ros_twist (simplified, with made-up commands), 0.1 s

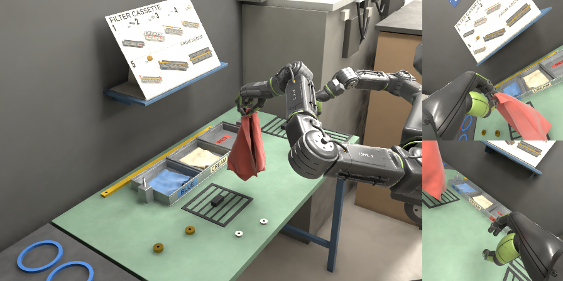R 474 -176 179, 13 27 -95, 96 21 19, 39, tips 15 20 125, 24 74 126, 6 74 126, -10 40 66, -22 39 60. L 544 175 351, 32 1 -95, -95 -1 -32, 0, tips 16 -43 122, 24 -57 124, 5 -56 124, -10 -43 56, -22 -42 51. Base. Camera -1 1255 915, 47 -74 -48, -86 -51 -5

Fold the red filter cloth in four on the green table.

right_twist: {linear: {x: 0.020, y: 0.026, z: -0.012}, angular: {x: 0.57, y: 0.05, z: -0.23}}
right_gripper: {position: 0.040}
right_thumb: {thumb_x: 0.000, thumb_y: 0.000, thumb_z: 0.000}
right_index: {index_x: 0.000, index_y: 0.000, index_z: 0.000}
right_middle: {middle_x: 0.000, middle_y: 0.000, middle_z: 0.000}
right_ring: {ring_x: 0.000, ring_y: 0.000, ring_z: 0.000}
right_little: {little_x: 0.000, little_y: 0.000, little_z: 0.000}
left_twist: {linear: {x: 0.005, y: -0.053, z: -0.003}, angular: {x: 0.00, y: 0.00, z: 0.00}}
left_gripper: {position: 0.000}
left_thumb: {thumb_x: 0.000, thumb_y: 0.000, thumb_z: 0.000}
left_index: {index_x: 0.000, index_y: 0.000, index_z: 0.000}
left_middle: {middle_x: 0.000, middle_y: 0.000, middle_z: 0.000}
left_ring: {ring_x: 0.000, ring_y: 0.000, ring_z: 0.000}
left_little: {little_x: 0.000, little_y: 0.000, little_z: 0.000}
cmd_vel: {linear: {x: 0.000, y: 0.000}, angular: {z: 0.00}}
